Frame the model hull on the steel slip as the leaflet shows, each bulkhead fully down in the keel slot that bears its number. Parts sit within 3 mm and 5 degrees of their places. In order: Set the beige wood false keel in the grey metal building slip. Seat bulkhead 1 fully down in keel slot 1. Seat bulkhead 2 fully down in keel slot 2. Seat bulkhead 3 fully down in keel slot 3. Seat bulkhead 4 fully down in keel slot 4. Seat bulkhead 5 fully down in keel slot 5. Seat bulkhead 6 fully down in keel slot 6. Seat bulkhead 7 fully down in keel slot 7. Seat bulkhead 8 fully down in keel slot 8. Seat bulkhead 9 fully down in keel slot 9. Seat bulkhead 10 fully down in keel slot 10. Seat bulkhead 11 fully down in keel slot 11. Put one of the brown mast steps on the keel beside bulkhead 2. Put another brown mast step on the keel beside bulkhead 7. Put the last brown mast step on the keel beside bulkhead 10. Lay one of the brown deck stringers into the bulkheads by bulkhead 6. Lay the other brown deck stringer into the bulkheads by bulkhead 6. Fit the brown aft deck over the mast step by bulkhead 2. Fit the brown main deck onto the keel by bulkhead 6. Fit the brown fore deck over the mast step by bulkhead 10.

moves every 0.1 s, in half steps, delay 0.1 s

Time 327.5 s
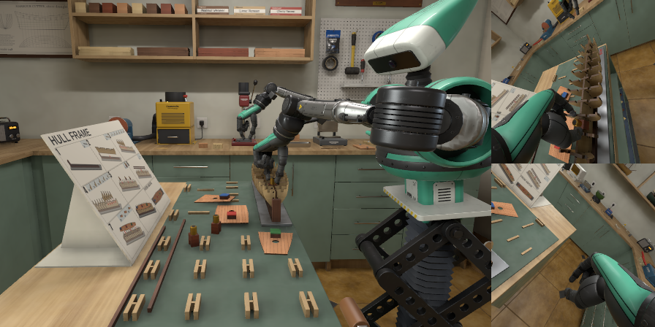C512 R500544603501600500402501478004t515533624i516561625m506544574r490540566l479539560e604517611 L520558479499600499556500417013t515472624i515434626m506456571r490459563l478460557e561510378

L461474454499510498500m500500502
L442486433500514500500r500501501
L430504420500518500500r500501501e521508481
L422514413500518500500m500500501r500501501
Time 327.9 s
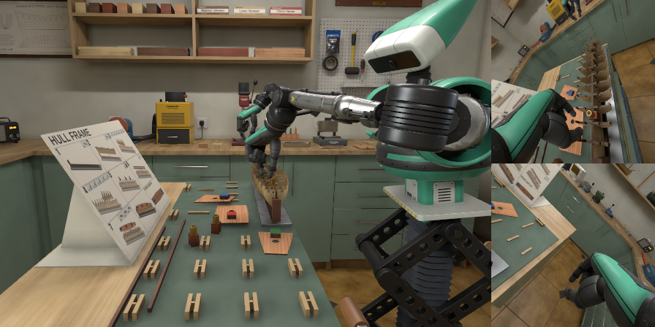C512 R500544603501600500402501478004t515533624i516561625m506544574r490540566l479539560e604517611 L513553471499600499551499414013t515473624i515434626m506456574r490459565l479460559e564511376

L421520411500520500500
L421524411500520500500
L421522414500520500500
L421524414500520500500
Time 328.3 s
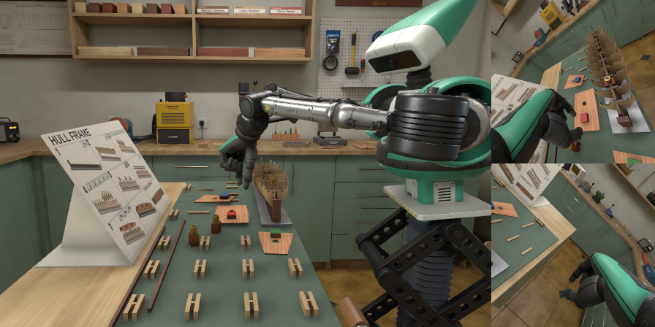C512 R500544603501600500402501478004t515533624i516561625m506544574r490540566l479539560e604517611 L498557454499600499539500408013t515473624i515434626m506456574r490460566l479460559e566514374

L421524414500520500500
L422524413500520500500e465508534
L431526421497518499500
L443526435498514501500
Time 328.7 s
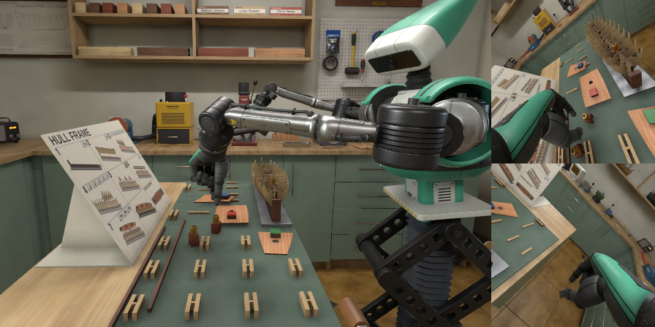C512 R500544603501600500402501478004t515533624i516561625m506544574r490540566l479539560e604517611 L480562435500600501525500403013t515473624i515434626m506456574r490460566l479460559e559517381

L459526455498510501500
L477520474
L490512490498502501500
hold
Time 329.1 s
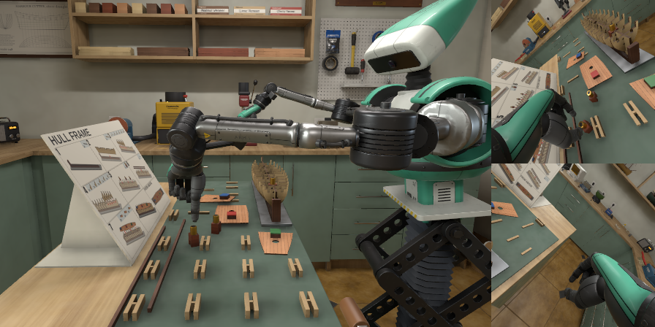C512 R500544603501600500402501478004t515533624i516561625m506544574r490540566l479539560e604517611 L473567427501600500519500402013t515473624i515434626m506456574r490460566l479460559e555519385

L500500500
hold
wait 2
L500502500
L499506503
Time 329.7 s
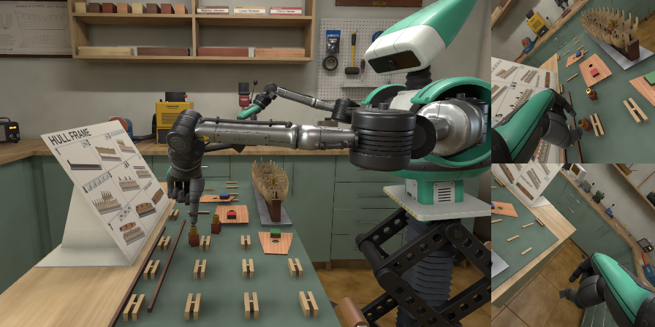C512 R500544603501600500402501478004t515533624i516561625m506544574r490540566l479539560e604517611 L472567427500600500519500402013t515473624i515434626m506456574r490460566l479460559e555519385

L499514503
L499520506
L499524503
L501526502
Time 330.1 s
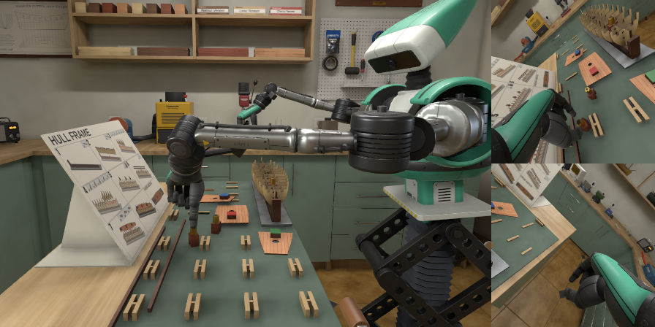C512 R500544603501600500402501478004t515533624i516561625m506544574r490540566l479539560e604517611 L472571428500600500519500402013t515473624i515434626m506456574r490460566l479460559e555520386

L499520498
L500514500
L500506500
hold
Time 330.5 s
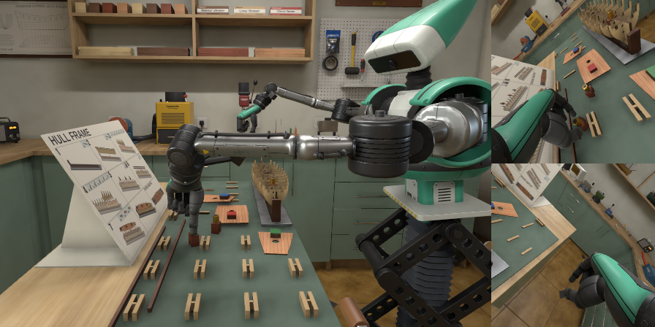C512 R500544603501600500402501478004t515533624i516561625m506544574r490540566l479539560e604517611 L472574428500600500519500402013t515473624i515434626m506456574r490460566l479460559e554522386

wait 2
Lt500496500i500506500
hold
Lt500496500i501507499
Lt500496500i501507500
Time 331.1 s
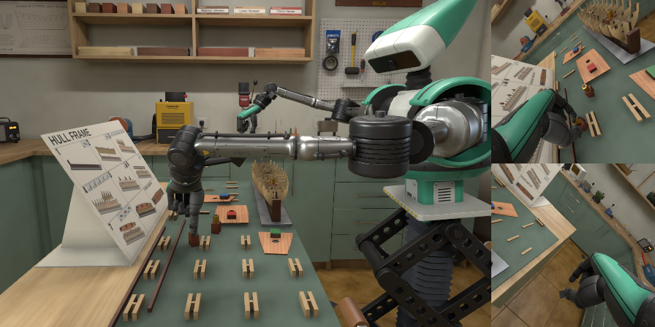C512 R500544603501600500402501478004t515533624i516561625m506544574r490540566l479539560e604517611 L472574428500600500519500402008t515470624i515438626m506456574r490460566l479460559e554522386

hold
Lt500499499i500502499
Lt501494498i501506497m500500498r500500499l500500499
Lt501489497i502509496m500500497r500500497l500500497
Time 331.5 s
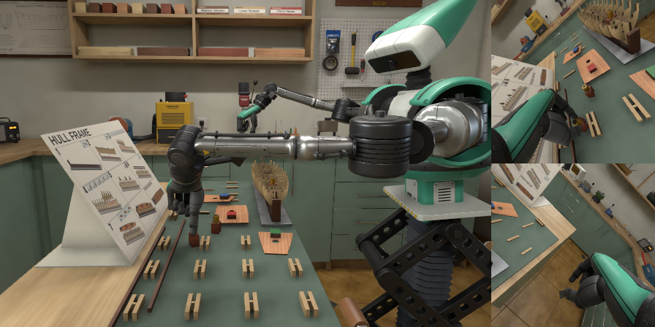C512 R500544603501600500402501478004t515533624i516561625m506544574r490540566l479539560e604517611 L472574428500600500519500402005t515469624i516442626m506456574r490460566l479460559e554522386

L500496500t501489497i502509496m500500497
L501488502t501489497i502510497m500500497r500500497l501500497
L506474508500496500500i501510497m500500497r500500497
L512460521500492500500m500500497r500500497l501499498
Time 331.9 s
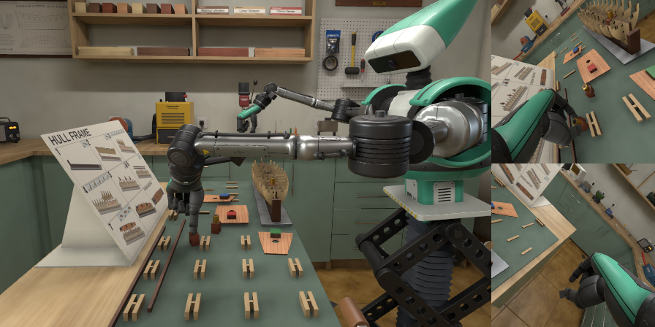C512 R500544603501600500402501478004t515533624i516561625m506544574r490540566l479539560e604517611 L472573428500600500519500402003t515467624i517442625m506456570r490460562l479460556e555521386

L521448541500484500500m500500497r500500497l500500498e519474475
L533444565500476500500e523470470
L545448583502468499500m500500497r500499497l500500498e529470468
L552456596502464499500
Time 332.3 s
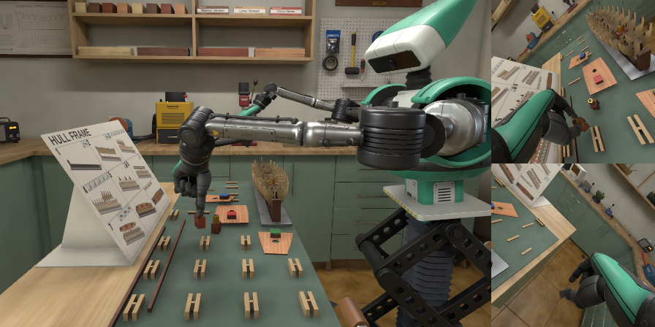C512 R500544603501600500402501478004t515533624i516561625m506544574r490540566l479539560e604517611 L476565435500600499529499404003t515467624i516442625m506456567r490460559l479460554e558517382

L552460600501462502500m500500497l500499498
L553466602501460502500
L553466602503460501500m500499498r499499499l500499499
L553466604502460499500e483466521
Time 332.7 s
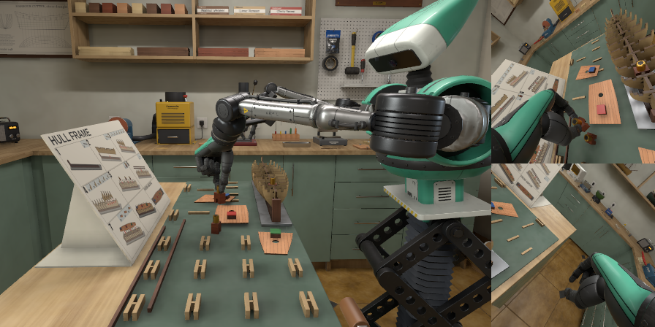C512 R500544603501600500402501478004t515533624i516561625m506544574r490540566l479539560e604517611 L486557454499600499552500415003t515467624i516442625m507456564r491459557l479459551e561512378

L556468605502460499500e475458534
L555466603500460500500r500498499e469458546
L555468603500460500500e466458556
L556472605500460500500e460458572
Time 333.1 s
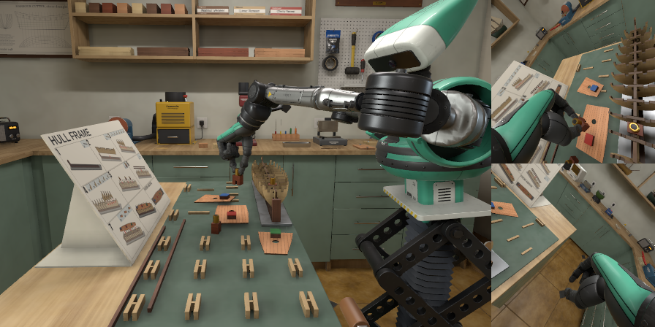C512 R500544603501600500402501478004t515533624i516561625m506544574r490540566l479539560e604517611 L498550477500600499575500434004t515467624i516442625m507455563r490457556l478459551e555503387

L556480605502460499500e459458585
L556488605502460499500
L556494605500460500500
L556502602500460500500
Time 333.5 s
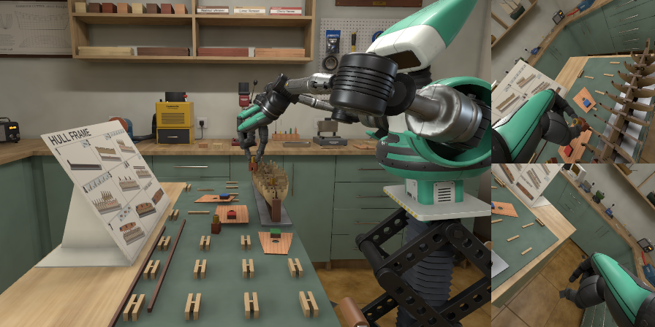C512 R500544603501600500402501478004t515533624i516561625m506544574r490540566l479539560e604517611 L508546495500600499589500454004t515467624i516442625m507455563r490457556l478459551e549497400

L549508588500466500500e480478609
L536514565500474500500e490484587
L522516538500484500500
L510512518
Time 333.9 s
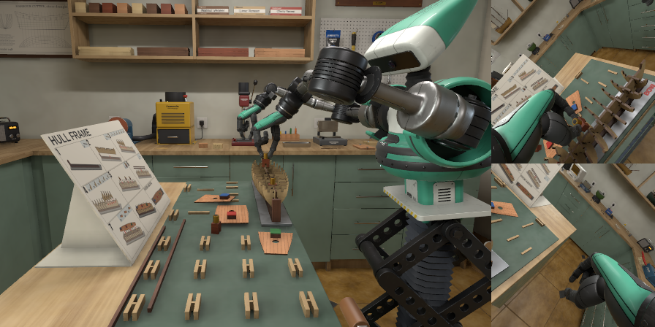C512 R500545603501600500402501478004t515533624i516561625m506544574r490540566l479539560e604518611 L518548513500600498597499476004t515467624i516442625m507455563r490457556l478459551e544493421

L502510503
L500504500500500500500
hold
hold
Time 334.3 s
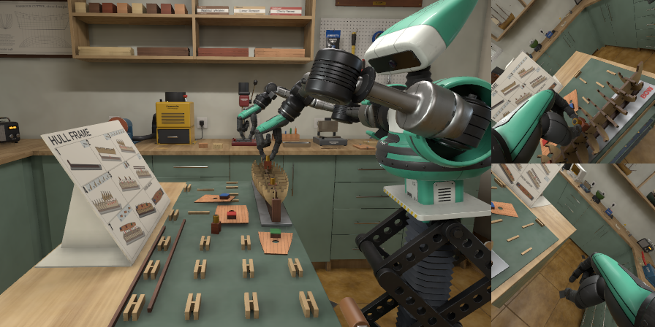C512 R500544603501600500402501478004t515533624i516561625m506544574r490540566l479539560e604517611 L519550515500600498598500479004t515467624i516442625m507455563r490457556l478459551e544493424

hold
hold
L501502497
L501506497500498500500
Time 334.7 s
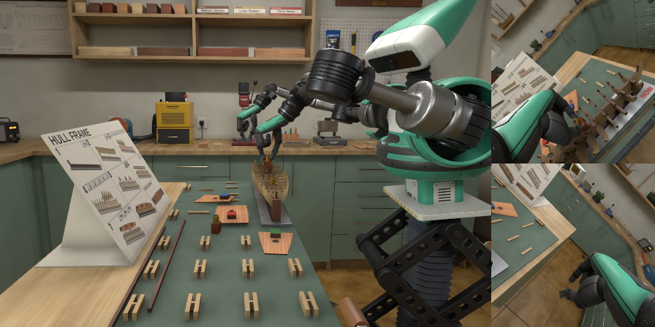C512 R500544603501600500402501478004t515533624i516561625m506544574r490540566l479539560e604517611 L519550515500600498598500479004t515467624i516442625m507455563r490457556l478459551e544493424

L501512497502498499500
L501516497
L499520498
L499522498
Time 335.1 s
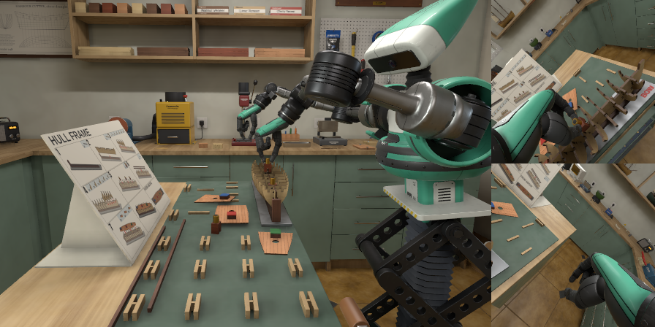C512 R500544603501600500402501478004t515533624i516561625m506544574r490540566l479539560e604517611 L519552515501600499598499480003t515467624i516442625m507455563r490457556l478459551e543494424

L500522500
L502520499
L502518499
L500516500
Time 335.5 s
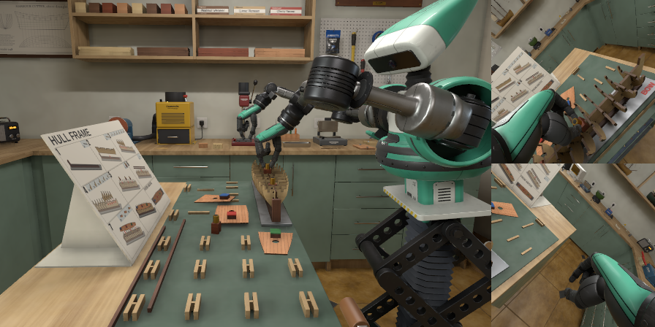C512 R500544603501600500402501478004t515533624i516561625m506544574r490540566l479539560e604517611 L519557515501600499598499480004t515467624i516442625m507455563r490457556l478459551e543496424

L500514500
L500510500
hold
hold
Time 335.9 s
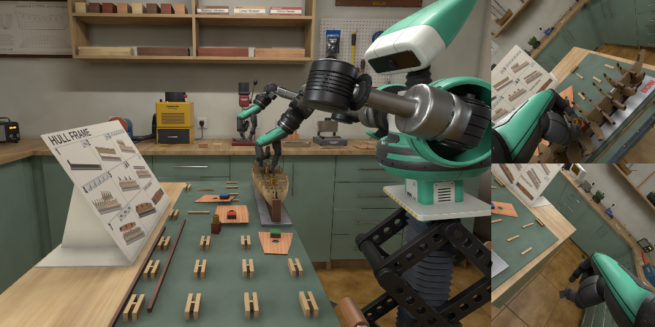C512 R500544603501600500402501478004t515533624i516561625m506544574r490540566l479539560e604517611 L519559515501600499598499480003t515467624i516442625m507455563r490457556l478459551e542498424

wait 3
Rt500494500i499506500 Lt501495499i501505499
Lt501500500i500501500
Lt500501500i500499500
Lt500502500i500499500
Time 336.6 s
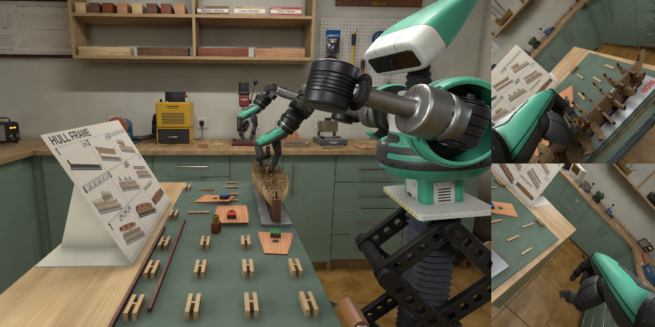C512 R500544603501600500402501478011t515528624i515565625m506544574r490540566l479539560e604517611 L519559515501600499598499480005t516468624i516442626m507455563r490457556l478459551e542498424

Lt500502500i500498500
Lt500503500i500497500
Lt500504500i499494500m500502503r500502504l500500502
Lt500502500i499494500m500501503l500501503
Lm500501507r500502507l501502506
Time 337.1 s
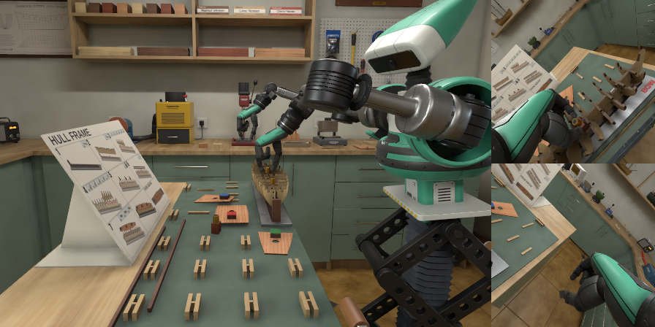C512 R500544603501600500402501478013t515527624i515566625m506544574r490540566l479539560e604517611 L519559514501600499598499480012t515473624i515435626m507456565r490459559l478459553e542498424

Lm500500505
R500500493 L500494500r500500504l500500503
R499502481500498500500 L502484499m500500502r500500502l500500502
R495506457500492500500 L501472487500498500500m500500502r500500502l500500502
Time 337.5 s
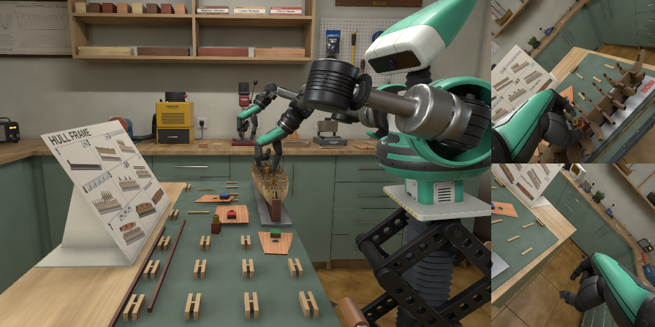C512 R500544602501600500403501478013t515527624i515566625m506544574r490540566l479539560e604517611 L519558515501600499598499480013t515473624i515433626m507457570r490459564l478460558e543497424

R493508430500486500500e493506497 L499464467m500500502e510478469
R490510405500480500500 L495464440m500500502r500500501
R488512391500478500500 L494474411m499500502
R487514383500476500500 L495484391
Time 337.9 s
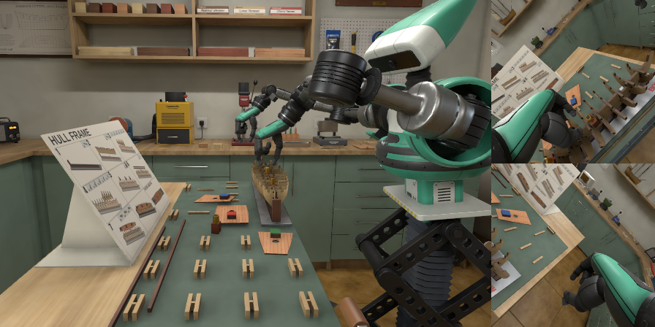C512 R499546588501600500405501468013t515527624i515566625m506544574r490540566l479539560e602518611 L518552507500600499598500481013t515473624i515433626m507457573r490460566l478461559e544494418

R486514381500476500500 L493490381500498500500m500500501e538506386
R487514383500476500500 L493492378e549508385
R488514384500478500500 L493492378499498498500e559510388
R488516384500478500500 L494494380499498498500e567518393
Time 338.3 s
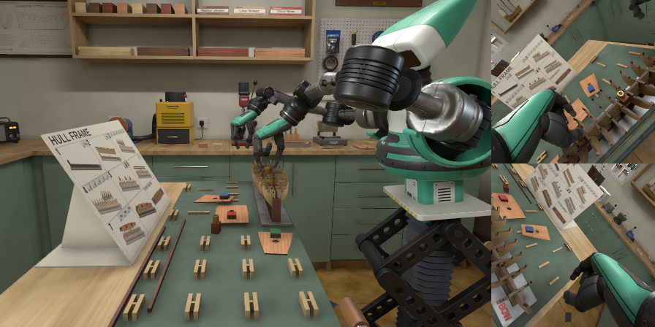C512 R496550561501600501413501451013t515527624i515566625m506544574r490540566l479539560e591522606 L517550480500600500598500482013t515473624i515433626m507457574r490460566l478460559e554496390

R487512383498476501500 L492492379e576522399
R487516383498476501500 L493496378e581532407
R488514384500476500500 L493494378499498498500e587536415
R486512385500478500500 L493492378e594532425
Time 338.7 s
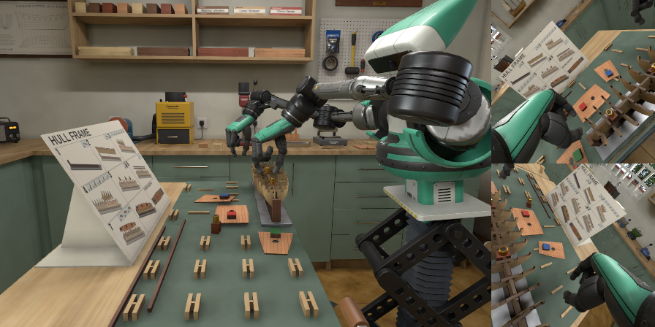C512 R494553538501600500422501438013t515527624i515566625m506544574r490540566l479539560e579524599 L515549456500600500599500483013t515473624i515433626m507457574r490460566l478460559e571502371

R488514384500476500500 L493492378500498500500
R488514384498476501500e441504446 L494492380500498500500
R488514384498476501500 L496494379
R486514385498478501500 L493494378
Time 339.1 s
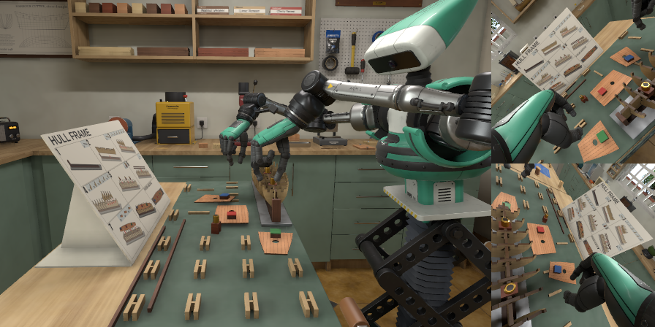C512 R491556515501600500433501426013t515527624i515566625m506544574r490540566l479539560e567525588 L514547432500600500599500484013t515473624i515433626m507457574r490460566l478460559e590510360

R486514385500478500500 L493494378500498500500
R486514385501478502500 L493492378
R488514384501476502500 L494492380
R488514384498476501500e458498412 L494492380499498498500
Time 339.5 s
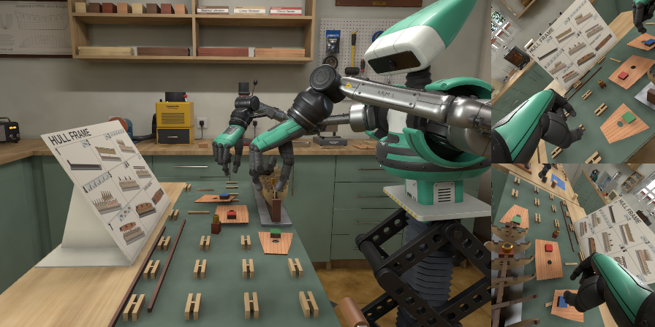C512 R489559492501600501446502416013t515527624i515566625m506544574r490540566l479539560e556527572 L512546408500600500599500485013t515473624i515433626m507457574r490460566l478460559e605516357

R488514384498476501500 L494494380
R486514385498478501500 L494494382500498500500e534516500
R488516384498478501500 L495496391e526518502
R486516385498478501500 L494494411e514514500
